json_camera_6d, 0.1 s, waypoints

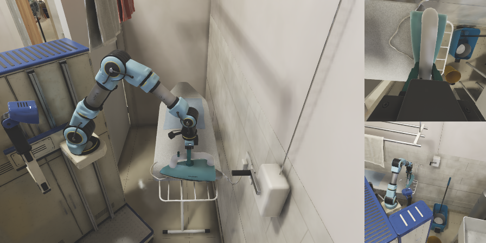R 31 179 1140, 0 81 59, 1 59 -81, 29. Camera 1846, -1 -81 -59
{"arm": {"position": [0.031, 0.179, 1.140], "rotation": [1.000, -0.001, 0.008, 0.007, 0.593, -0.805], "gripper": 0.029}}

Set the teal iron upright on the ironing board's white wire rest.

{"arm": {"position": [0.041, 0.215, 1.110], "rotation": [1.000, 0.004, 0.002, -0.001, 0.590, -0.807], "gripper": 0.000}}
